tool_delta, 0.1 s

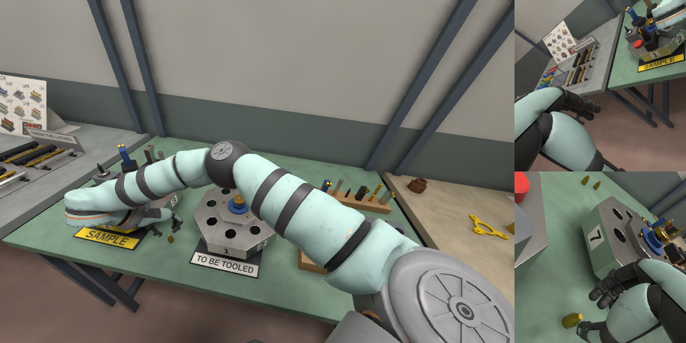R -227 463 291, 0 100 0, 84 0 54, 25, tips 13 21 104, 20 58 105, 6 58 105. L -386 168 -115, 0 100 0, 58 0 -81, 81, tips 13 10 103, 18 -89 104, 3 -90 105. Base. Head -36 31. Camera 1369, 5 61 79, 100 -8 0

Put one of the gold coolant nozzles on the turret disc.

R501501502500500500501t500499500i500499500m500499500 L500500500 B500500500
